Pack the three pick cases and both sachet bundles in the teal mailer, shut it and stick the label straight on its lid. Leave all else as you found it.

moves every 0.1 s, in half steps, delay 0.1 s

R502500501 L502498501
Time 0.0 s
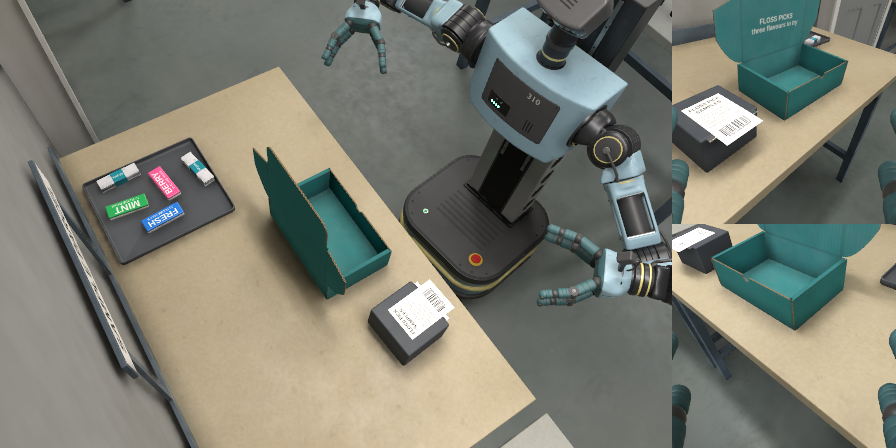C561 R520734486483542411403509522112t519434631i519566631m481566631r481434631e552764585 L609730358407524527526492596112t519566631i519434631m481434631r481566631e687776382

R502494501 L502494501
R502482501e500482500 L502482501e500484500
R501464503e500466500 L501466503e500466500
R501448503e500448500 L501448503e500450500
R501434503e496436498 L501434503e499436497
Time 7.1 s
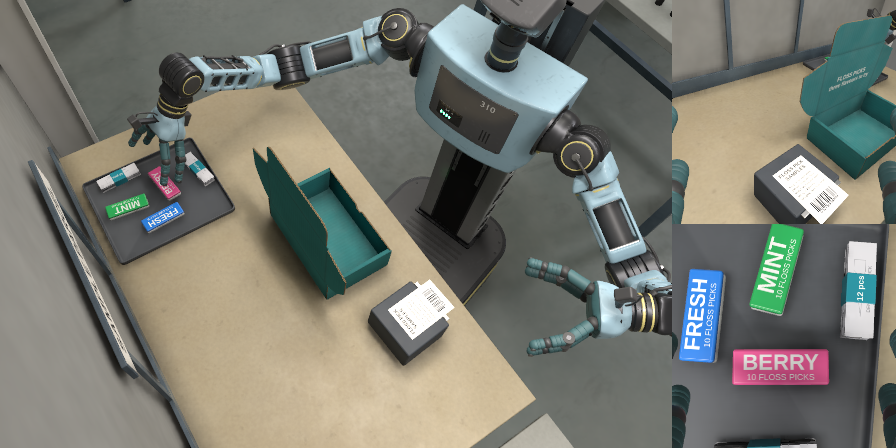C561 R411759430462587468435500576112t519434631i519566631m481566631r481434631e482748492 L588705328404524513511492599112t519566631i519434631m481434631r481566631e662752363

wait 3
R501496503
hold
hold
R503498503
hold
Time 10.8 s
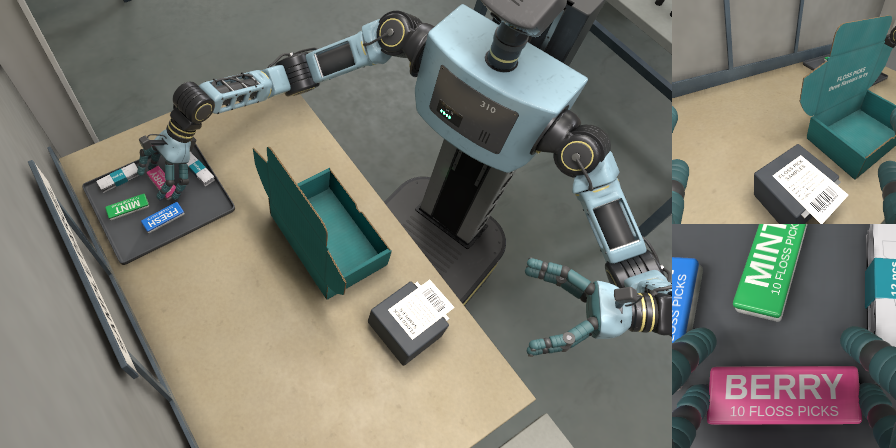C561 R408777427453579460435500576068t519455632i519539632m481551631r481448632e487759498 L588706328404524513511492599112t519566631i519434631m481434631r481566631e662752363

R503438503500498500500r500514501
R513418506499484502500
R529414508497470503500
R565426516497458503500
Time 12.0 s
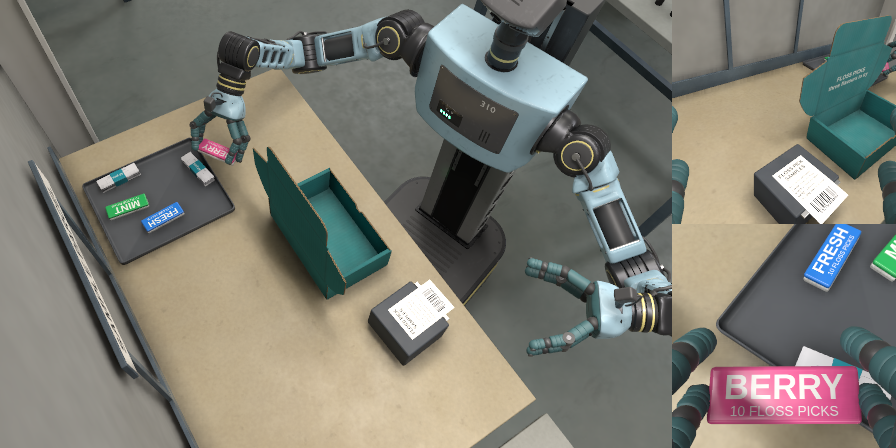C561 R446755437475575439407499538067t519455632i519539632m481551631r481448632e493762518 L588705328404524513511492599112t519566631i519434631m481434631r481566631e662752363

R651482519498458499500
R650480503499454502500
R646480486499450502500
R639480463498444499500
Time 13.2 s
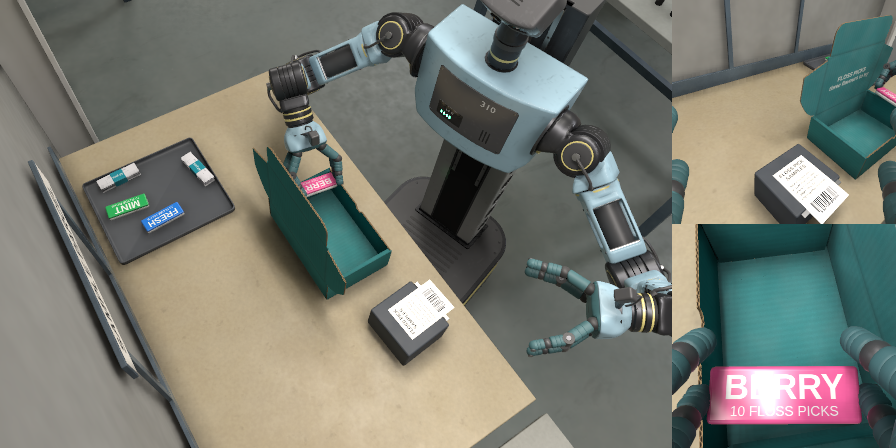C561 R500751412528574438409500458067t519455632i519539632m481551631r481448632e490764501 L588706328404524512511492599112t519566631i519434631m481434631r481566631e662752363

hold
hold
R502500496
hold
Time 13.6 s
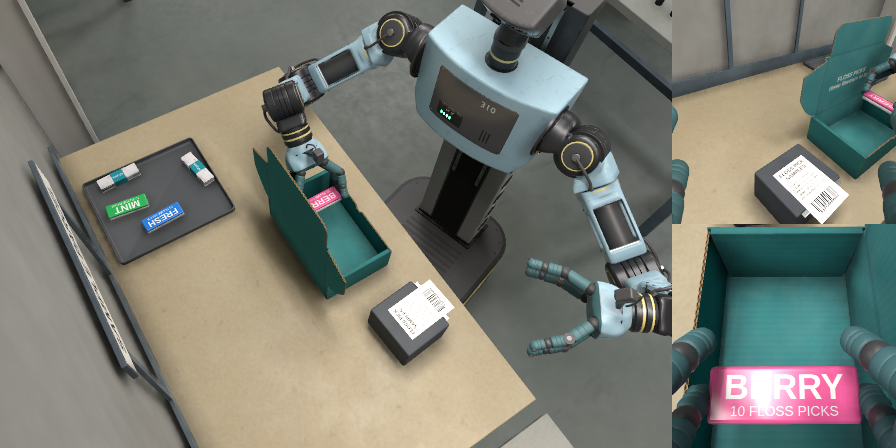C561 R504753403537573443416500445067t519455632i519539632m481551631r481448632e490763492 L588706328404524513511492599112t519566631i519434631m481434631r481566631e662752363

hold
hold
hold
R503526499504500502500
R505554493507500503500
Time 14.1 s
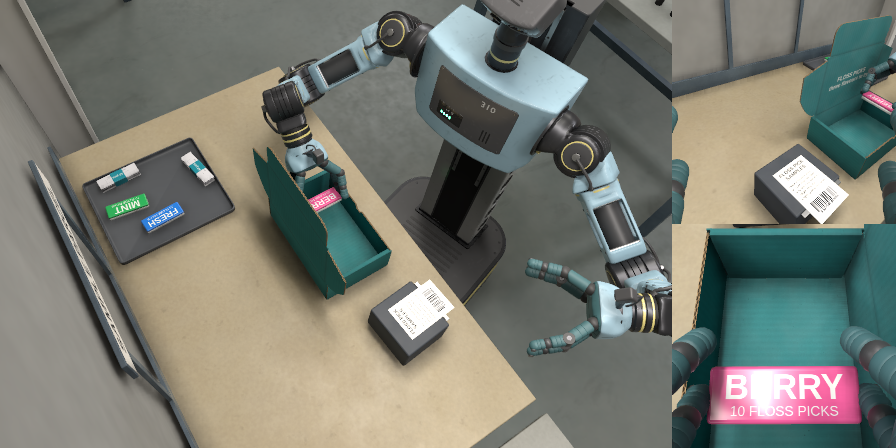C561 R504753403537573443416500445067t519455632i519539632m481551631r481448632e490763491 L588706328404524513511492599112t519566631i519434631m481434631r481566631e662752363

R507582488510500507500
R511594485512500507500
R509588489512500507500
R508574492508500506500
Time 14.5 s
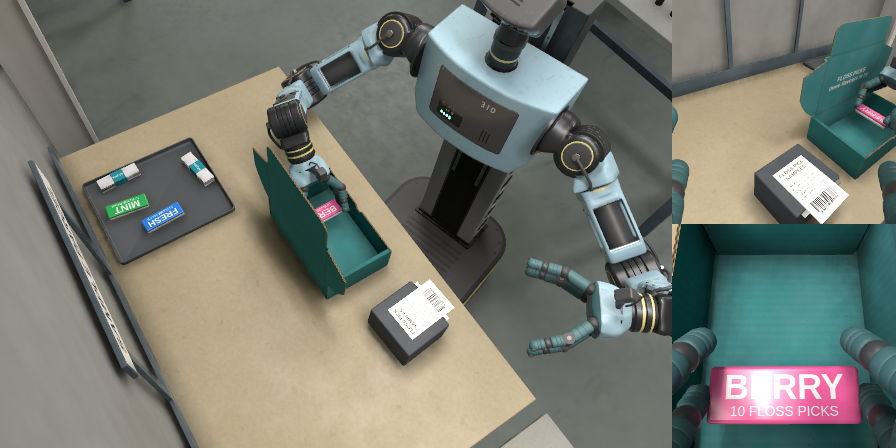C561 R505765401535577447417500445067t519455632i519539632m481551631r481448632e491766492 L588706328404524513511492599112t519566631i519434631m481434631r481566631e662752363

R503560497
R503550499m500487501r500513501
R502534501t500495501i500505501m500493502r500508502
Rt500488500i500516500m500503501r500497501
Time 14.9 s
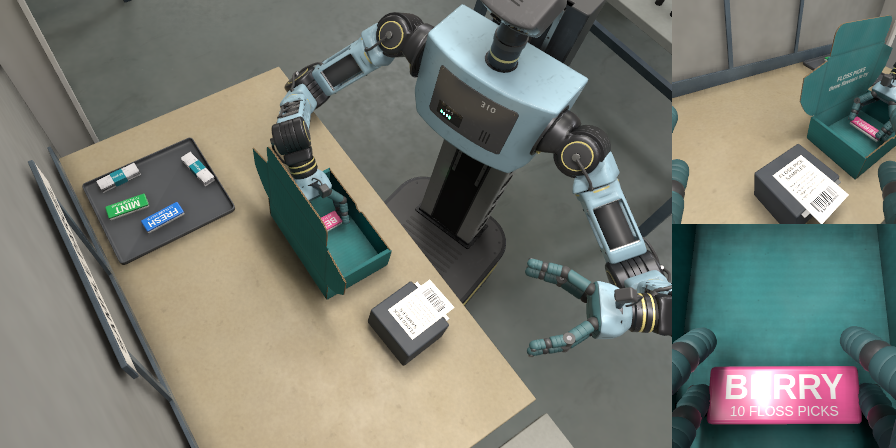C561 R505775400534579450417500445067t519455632i519539632m481552631r481448632e493768494 L588706328404524513511492599112t519566631i519434631m481434631r481566631e662752363

Rt500484499i500523499m500510500r500490500
Rt500487498i500519498m500511499r500489499
R501500507500500500500
R501500507i500505499m500504499
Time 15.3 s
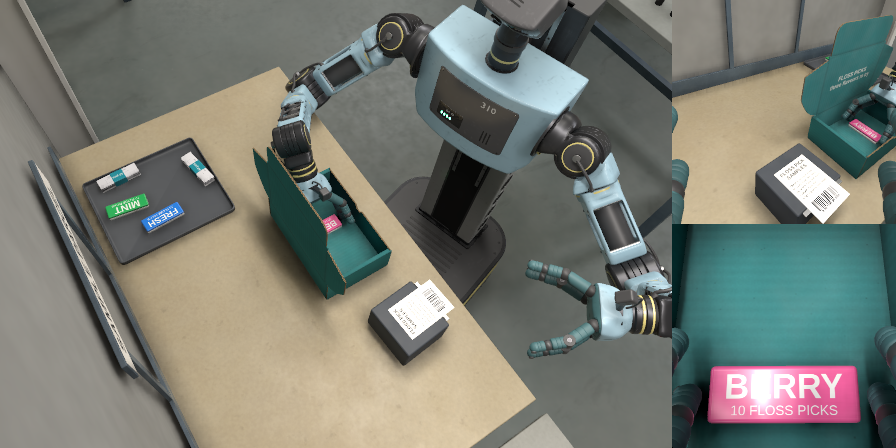C561 R505777399533580449417500445102t519440632i519558632m481559632r481441632e494769495 L589706327404524513511491599112t519566631i519434631m481434631r481566631e663752363

hold
hold
hold
R499470506 Lt500488500i500512500m500512500r500488500
R498436510497500497500
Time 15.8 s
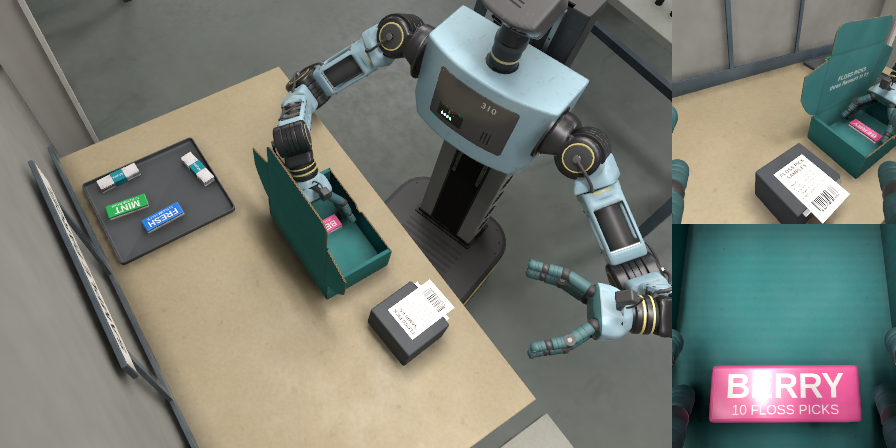C561 R505776399533580450416500445110t519437631i519563631m481563631r481437631e494769495 L589706327404524513511492599112t519566631i519434631m481434631r481566631e663752363

R492394514492500494500 Lt500489500i500511500m500511500r500489500
R489370519486504492500t500506500i500494500m500494500r500506500 Lt500489499i500511499m500511499r500489499
R493362536485516495500t500512500i500488500m500488500r500512500 Lt500489500i500511500m500511500r500489500
R494368558486532502500t500512500i500489500m500488500 Lt500489500i500511500m500511500r500489500
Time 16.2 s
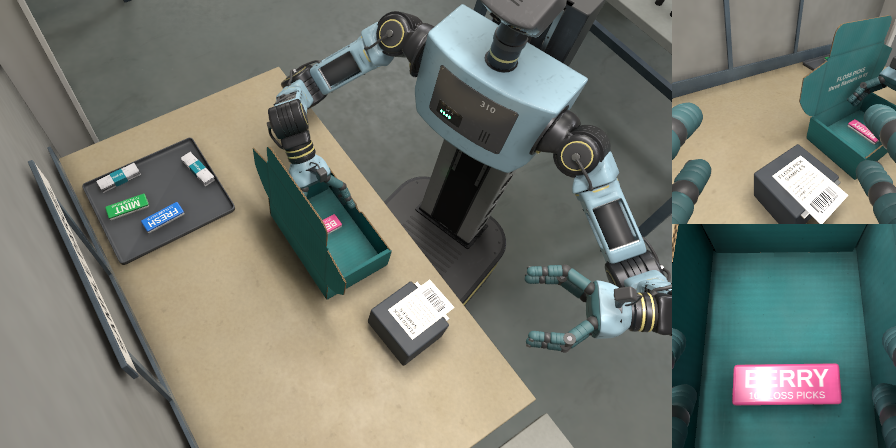C561 R504761402535576446416500446103t519441631i519560631m481560631r481440631e491766492 L588706328404524513511492599084t519549631i519449631m481449631r481551631e662752363

R486400592489546506500t500512500i500489500m500489500r500511500 Lt500488500i500512500m500512500r500488500
R470438618492554508500t500512500i500489500m500489500r500511500e498490598 Lt500488500i500511500m500511500r500489500
R450476633496554505500t500512500i500489500m500488500r500511500e518506622 Lt500488500i500511500m500511500r500489500
R432502634499554502500t500512500i500489500m500489500r500511500e537520624 Lt500488500i500512500m500512500r500488500
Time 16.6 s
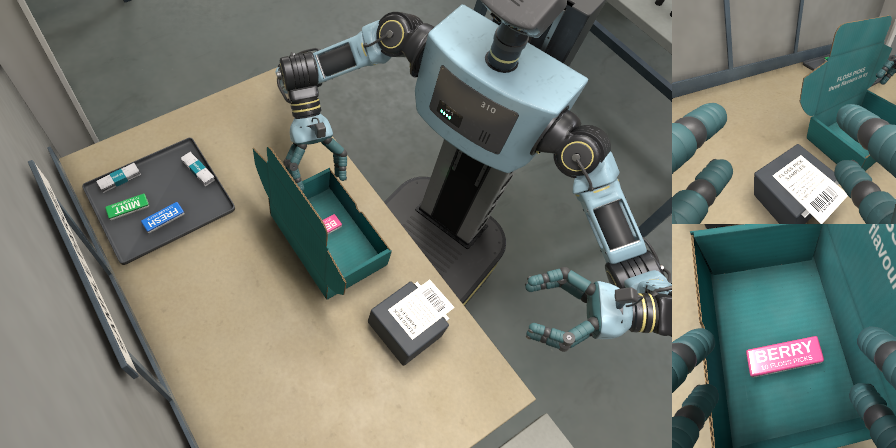C561 R501745415518573434405495468073t519457631i519546631m481546631r481454632e488762500 L588705328404524513511492599056t519535631i519462631m481462631r481538631e662752363

R415520624503552499500t500510500i500489500m500489500r500511500e551528608 Lt500488500i500512500m500512500r500488500
R398532608504552495500t500505500i500490500m500495500r500510500 Lt500495500i500512500m500512500r500488500
R381538587504552491500t500503500i500495500m500495500r500505500 Lt500495500i500506500m500506500r500494500
R368542566504554491500i500499500m500499500r500501500 Li500506500m500506500r500494500
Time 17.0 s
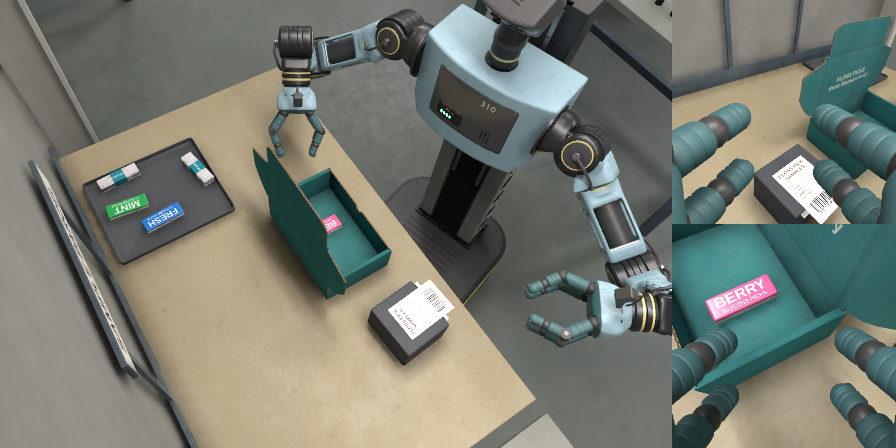C561 R487748433500573431400496495051t519467631i519534632m481536631r481465632e495766517 L588705328404524513511492599031t519523631i519476631m481476631r481524631e662752363

R357540542504558491500t500505499i500495499m500493499r500505499 Lt500492498i500510497m500510497r500490497
R352538522505560493500t500501500i500498500m500497500r500502500 Lt500499499i500502499m500502499r500498499
R350536499506564496500t500503499i500494499m500495499r500506499 Lt500501500
R351532480507566499500t500498500i500501500m500499500r500500499 Li500498501m500498501r500502501
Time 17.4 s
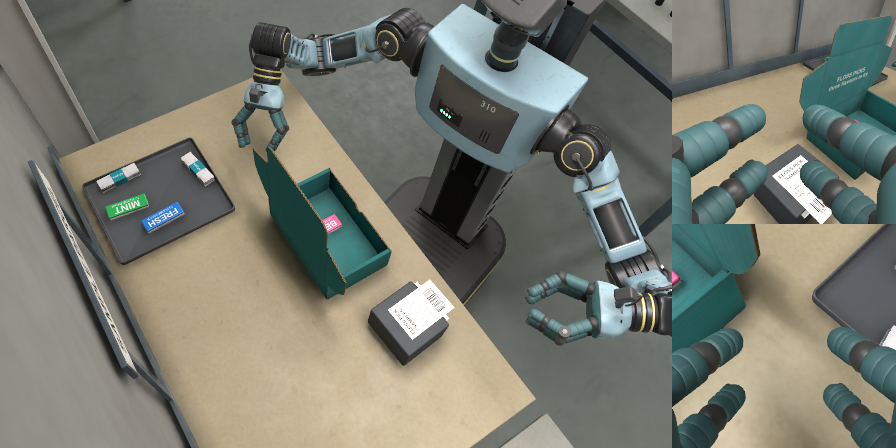C561 R464754439485574435403502525045t519470631i519531631m481531631r481469631e499768522 L588705328404524513511492599020t519518630i519482630m481482630r481518630e662752363

R355526458506566501500i500501500m500501500r500499500 Lt500501501i500499501m500499501r500501501
R360524440505564502500m500501500
R370520423505560502500
R379520407504556502500
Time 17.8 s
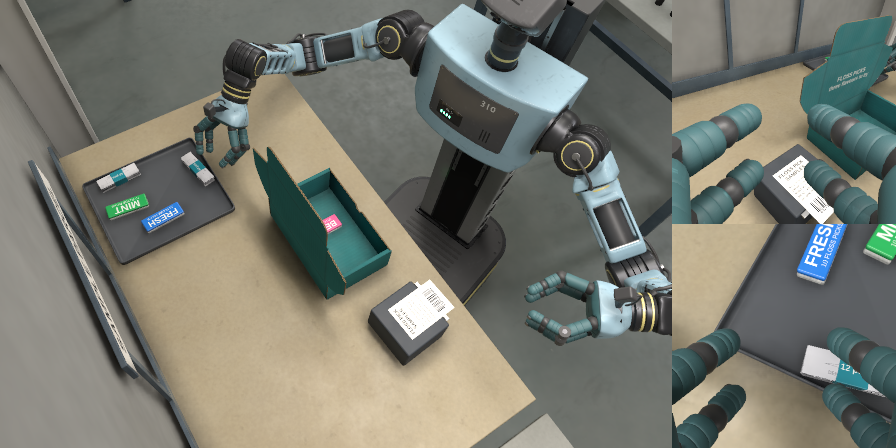C561 R441758432466577446417502556046t519469631i519531631m481531631r481468631e492762517 L588705328404524512511492599024t519520631i519480631m481480631r481520631e662752363

R387516393504552502500
R397514387502548501500
R410510392504544502500
R426508406504538502500
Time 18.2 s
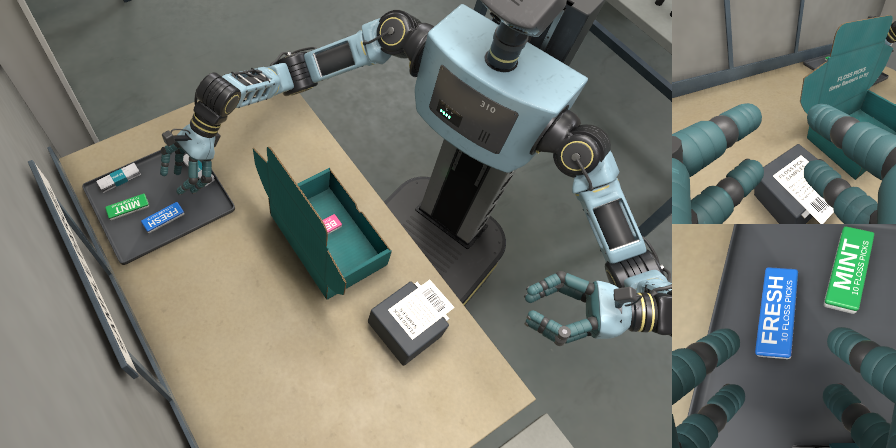C561 R423761416454579459436502577047t519468631i519532631m481531631r481468631e486757496 L588706328404524512511492599024t519520631i519480631m481480631r481520631e662752363

R451504437503526503500
hold
R490500489
hold
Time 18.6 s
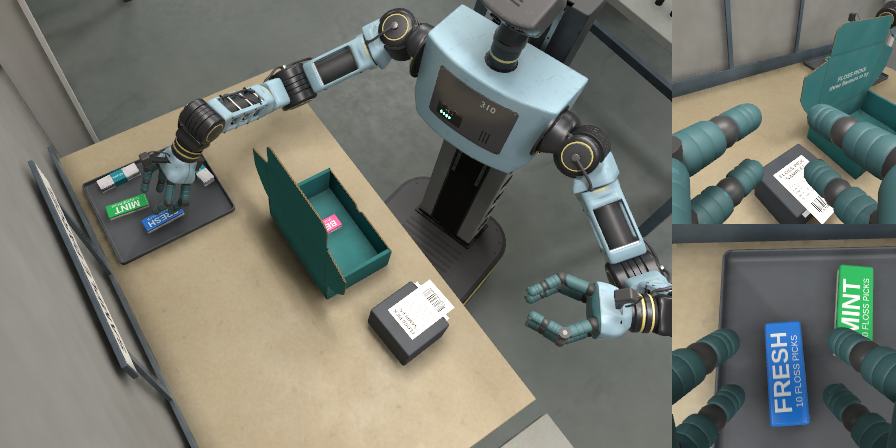C561 R415762406448579467447500585047t519468631i519532631m481531631r481468631e485751480 L588706327404524513511492599024t519520631i519480631m481480631r481520631e663752363

hold
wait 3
L502498505
hold
hold
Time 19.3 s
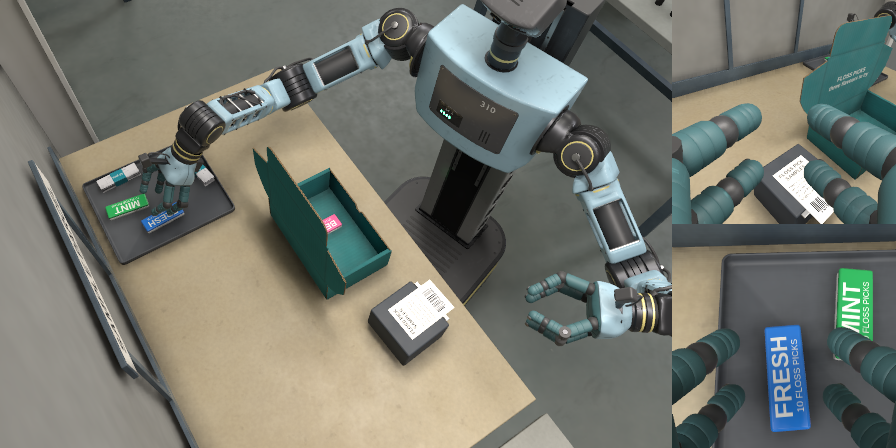C561 R415762406448579467447500585047t519468631i519532631m481531631r481468631e485751480 L588705328404524513511492599024t519520631i519480631m481480631r481520631e663752363

hold
R492524499500494500500
R485546495500488500500
R483560495500486500500
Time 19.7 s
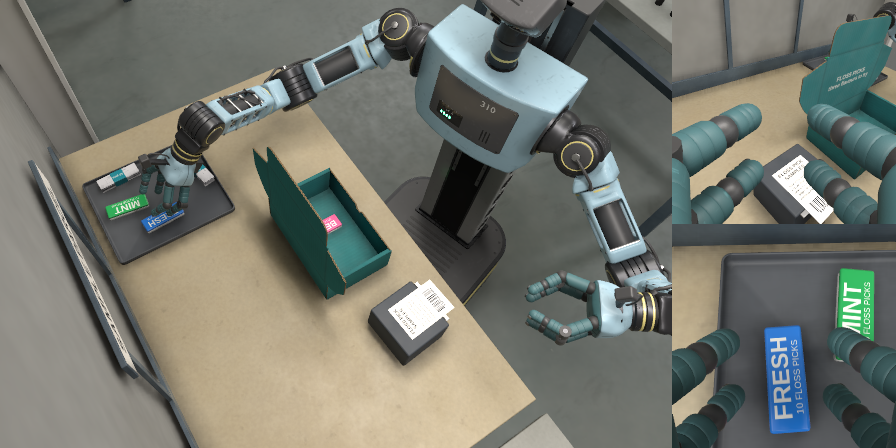C561 R414763406448579467446500584047t519468631i519532631m481531631r481468631e485751480 L589705328404524513511492599024t519520631i519480631m481480631r481520631e663752363

R485560495
R491556496500492500500
R495550498t500505500i500494500m500494500r500506500
R498536499t500512500i500488500m500488500r500512500
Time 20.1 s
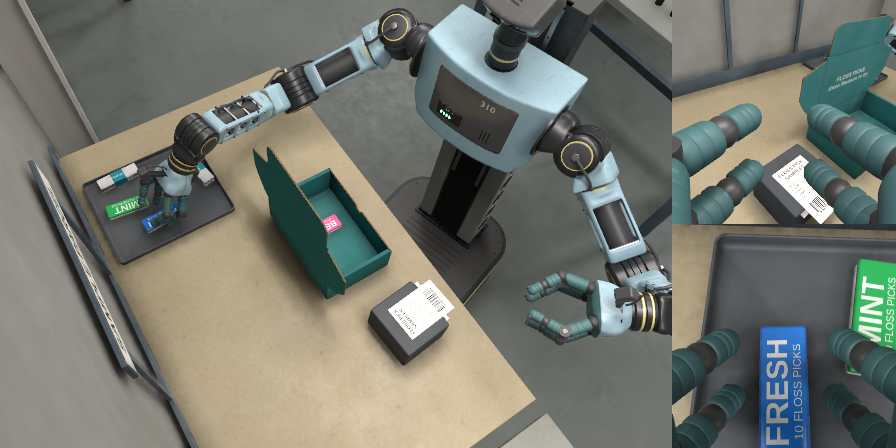C561 R412773404450579464441500581047t519469631i519531631m481531631r481468631e486753480 L588705328404524513511492599024t519520631i519480631m481480631r481520631e663752363

R497520501i500488500r500512500
R499508502t500502500i500496499m500497500r500504499
R499504502t500503499i500493498m500493498r500508498
R498504499t500505498i500490496m500488496r500513496
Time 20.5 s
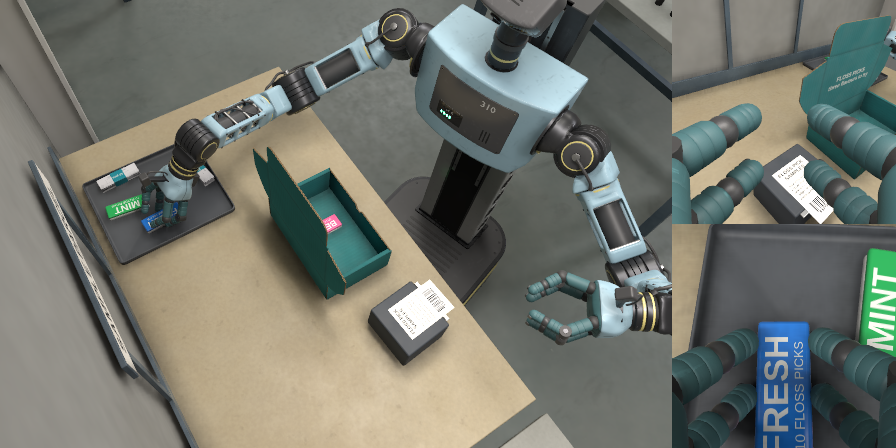C561 R412776404450579464441500581027t519478631i519521631m481524631r481476631e487755480 L589705328404524513511492599024t519520631i519480631m481480631r481520631e663752363

R498504499t500506498i500490497m500487496r500513496
hold
R499500502
R499498502i500499500
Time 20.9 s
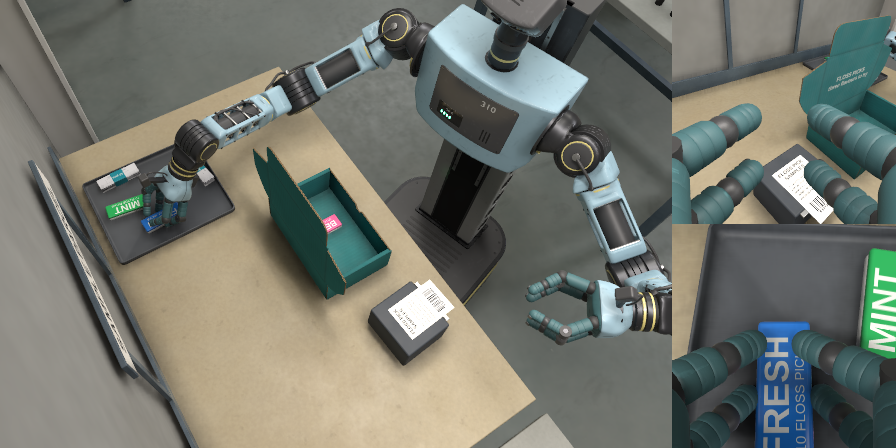C561 R411777404450579464441500581012t519483629i519512628m481523631r481477631e487755480 L589705328404524513511492599024t519520631i519480631m481480631r481520631e663752363

R499492502
R499468502
R501436503
R509406509497488501500
R520392520497476501500
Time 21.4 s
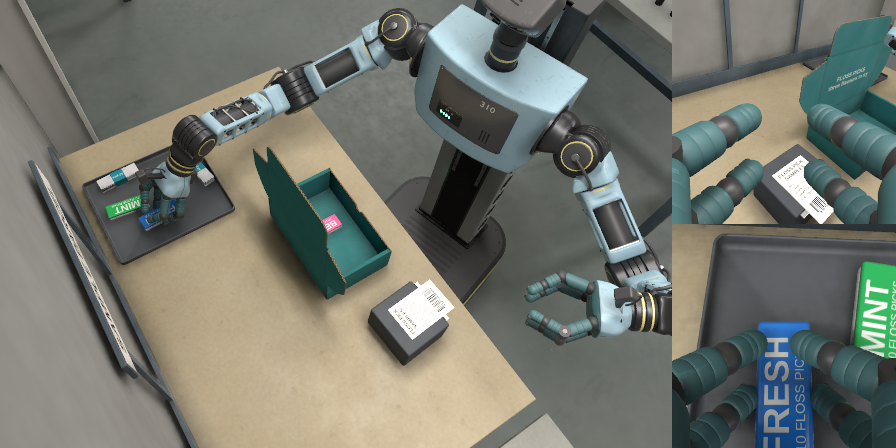C561 R411773404450579464441500581011t519484629i519511628m481523631r481477631e486753479 L588705328404524513511492599024t519520631i519480631m481480631r481520631e663752363

R547402543497464501500e481488553
R572424565498456499500
R597450582498454499500
R609470590498454499500
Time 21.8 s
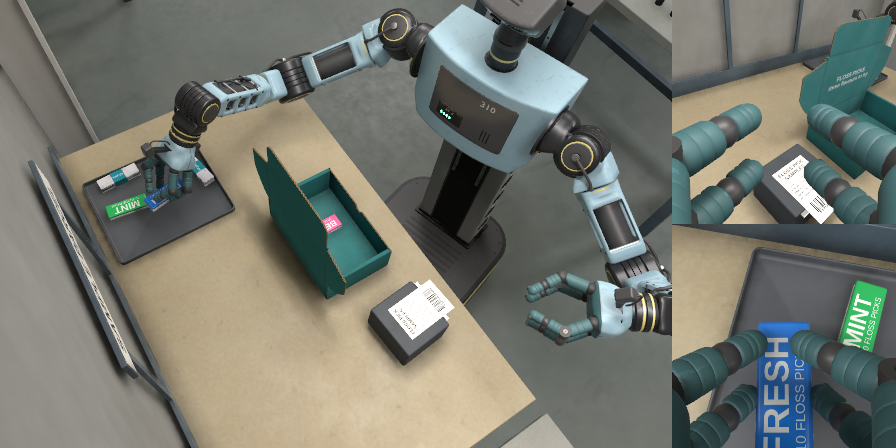C561 R417758409456578455429500571011t519484629i519511628m481523631r481477631e484751485 L588706328404524513511492599024t519520631i519480631m481480631r481520631e663752363

R616486593498458499500
R622494591498458499500
R626498586498460499500
R628500581498458499500
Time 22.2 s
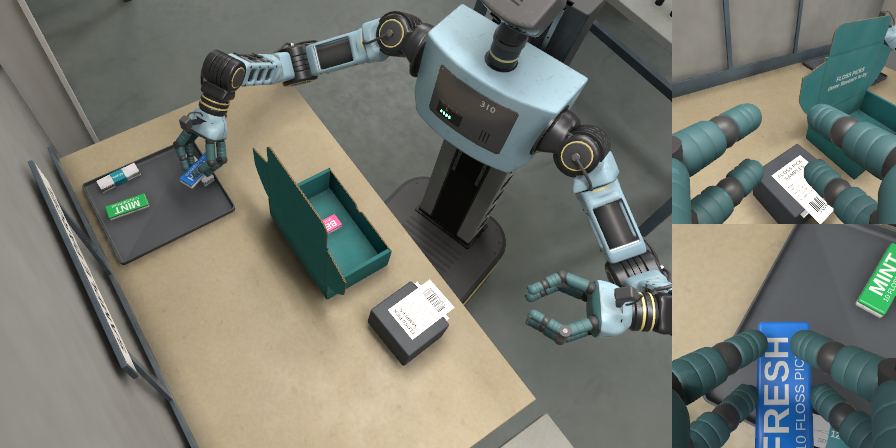C561 R436754424469577444414501550011t519484629i519511628m481523631r481477631e486757504 L588705328404524513511492599024t519520631i519480631m481480631r481520631e663752363

R632500572498456499500
R635498560497454501500
R641494538497452501500
R641490517497450501500
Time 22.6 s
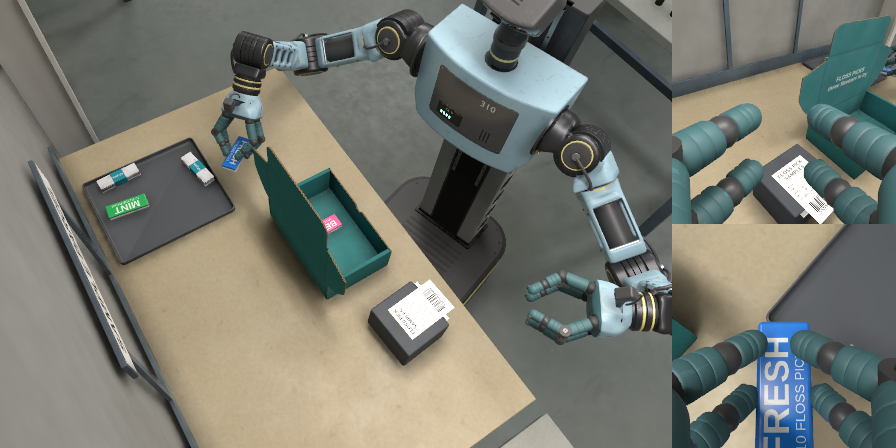C561 R457754434481575437404501529011t519484629i519511628m481523631r481477631e493763518 L588705328404524513511492599024t519520631i519480631m481480631r481520631e663752363

R640486485498448499500
R632484458498446499500
R622482432498448499500
R613482412498450499500e463486429
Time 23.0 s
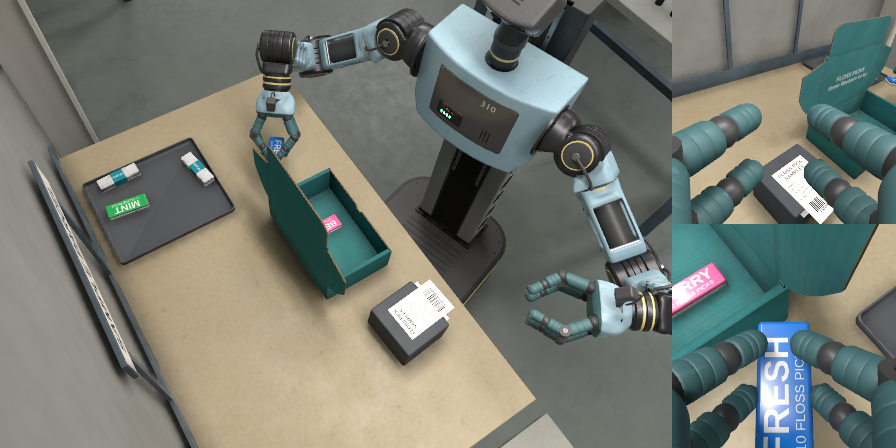C561 R479752432498574433400500502011t519484629i519511628m481523631r481477631e496766519 L588705328404524513511492599024t519520631i519480631m481480631r481520631e663752363

R605486400499452497500e463486410
R600492391499454497500e471490393 L501498503
R596498387498456499500
R593502384498456499500
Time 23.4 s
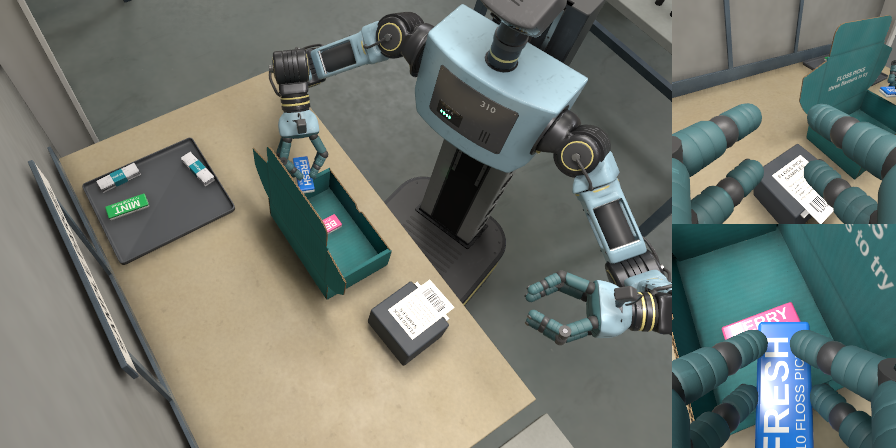C561 R495750416516574435403501477011t519484629i519511628m481523631r481477631e491764507 L588705328404524513511492599024t519520631i519480631m481480631r481520631e663752363

R589510382497456501500
R583514381496458500500
R571516389496462500500
R554514403496468498500
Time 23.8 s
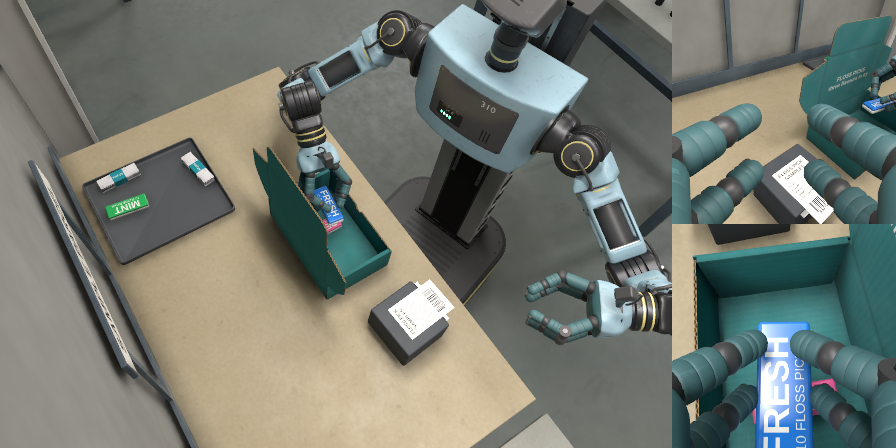C561 R509751398530574440411500455011t519484629i519511628m481523631r481477631e490763489 L588705328404524513511492599024t519520631i519480631m481480631r481520631e663752363

R535510435
R518506464
hold
hold
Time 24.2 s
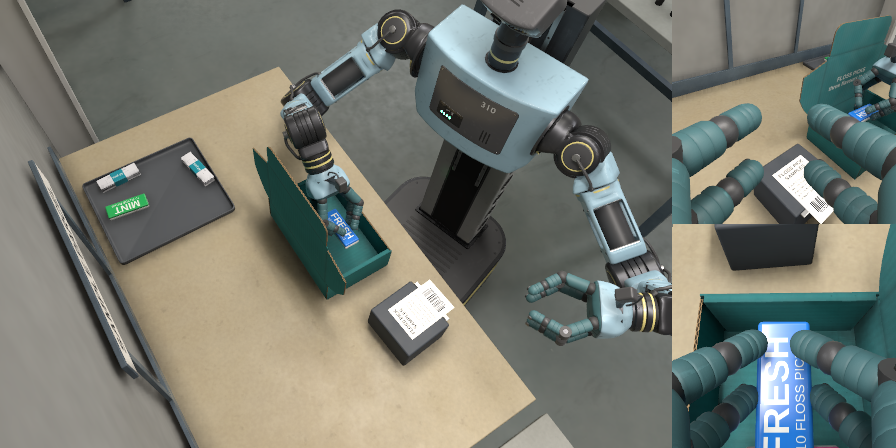C561 R515753387537574443416500446011t519484629i519511628m481523631r481477631e492762477 L589705328404524513511492599024t519520631i519480631m481480631r481520631e663752363

hold
hold
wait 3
R503526499503498503500
R505554493507498505500
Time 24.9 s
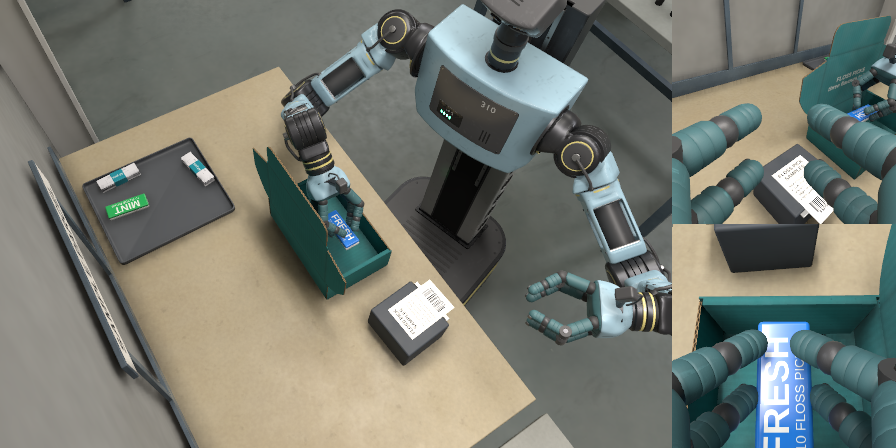C561 R515753387537573443416500446011t519484629i519511628m481523631r481477631e492762477 L589705328404524513511492599024t519520631i519480631m481480631r481520631e663752363

R509580491510500507500
R509592489512500507500
R509586491510500507500
R507574494508500506500
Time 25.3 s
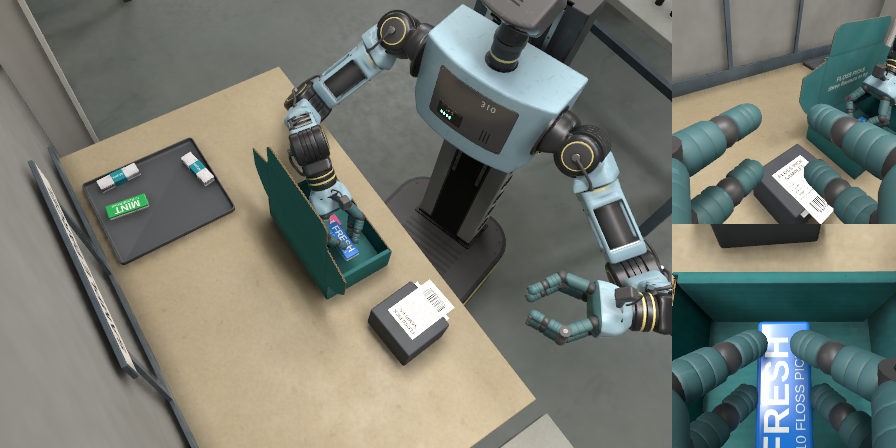C561 R516765385535577447416500445011t519484629i519511628m481523631r481477631e494765478 L589705328404524513511492599024t519520631i519480631m481480631r481520631e663752363

R503560497
R502548501m500488497
R499532502t500496501i500506501m500494498r500506498
Rt500488502i500515503m500504500r500496500
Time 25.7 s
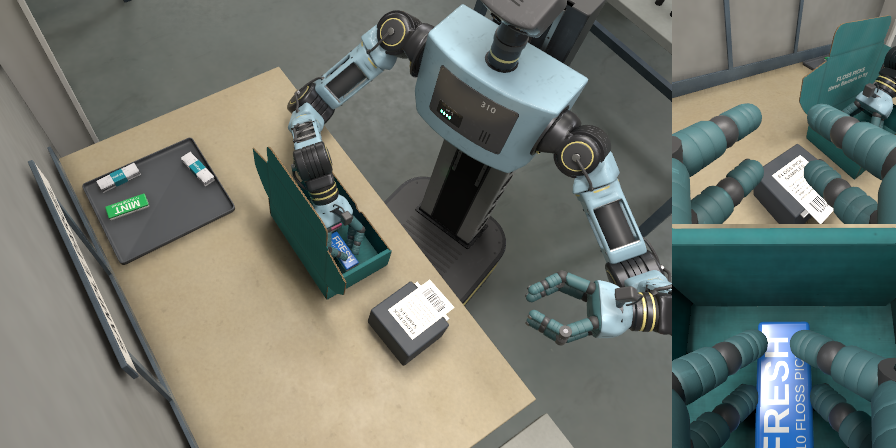C561 R517774384533579449416500445011t519484629i519511628m481523631r481477631e496767479 L589705328404524513511492599024t519520631i519480631m481480631r481520631e663752363

Rt500484502i500521503m500510500r500490500
Rt500487501i500518502m500511500r500489500
hold
hold
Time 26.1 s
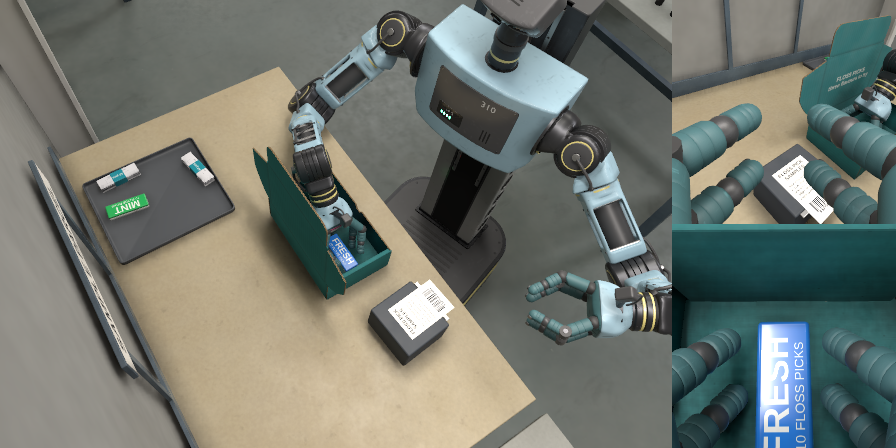C561 R516777384533580449416500445046t519468631i519531631m481531631r481468631e496768480 L589705328404524513511492599024t519520631i519480631m481480631r481520631e663752363

hold
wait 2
R500470504
R499438506498500499500
R494402513493500497500
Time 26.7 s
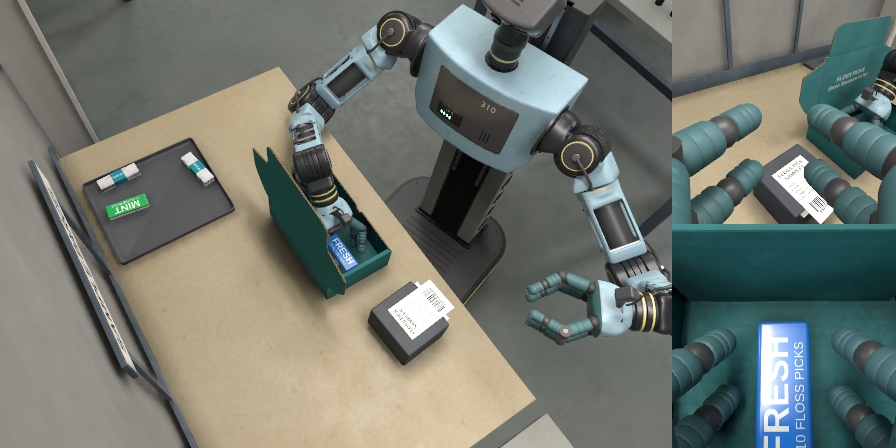C561 R516777384533580449416500445051t519467631i519534631m481534631r481466631e496768480 L589705328404524513511492599024t519520631i519480631m481480631r481520631e663752363

R492380518486502492500m500500501r500500501
R492372529483516495500t500504500i500494500m500494500r500506500
R491380540484532497500t500502500i500498500m500497500r500503500
R478410565490548498500t500503500i500495500m500495500r500505500
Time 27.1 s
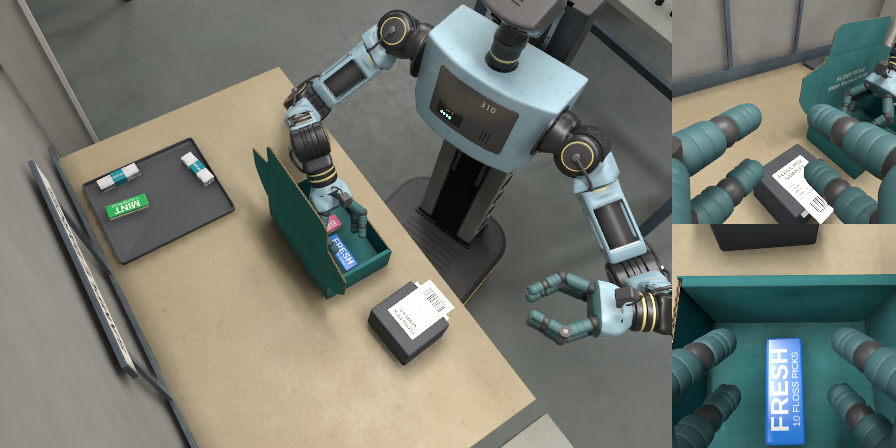C561 R515759386534576444415499447050t519467631i519533631m481533631r481466631e493764478 L589705328404524513511492599024t519520631i519480631m481480631r481520631e663752363

R463444589497558497500t500500501i500501500m500501500r500500501
R443478608503560493500i500501500m500501500r500499500
R431502621506558492500t500499500
R422514623507552490500
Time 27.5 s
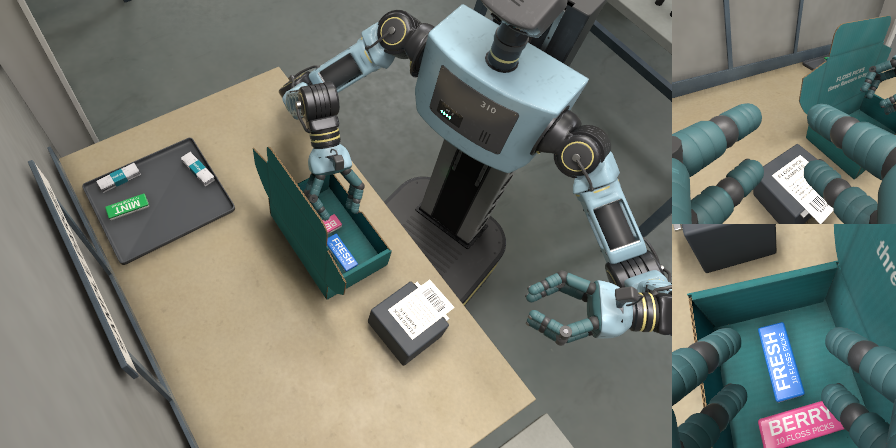C561 R510748397518573434404499473046t519469631i519531631m481531631r481469631e490762486 L589705328404524513511492599024t519520631i519480631m481480631r481520631e663752363

R417522623506550492500e513516624
R412524621506548492500e525516622
R407526616502548495500e537518615
R401524609502548496500e544520603
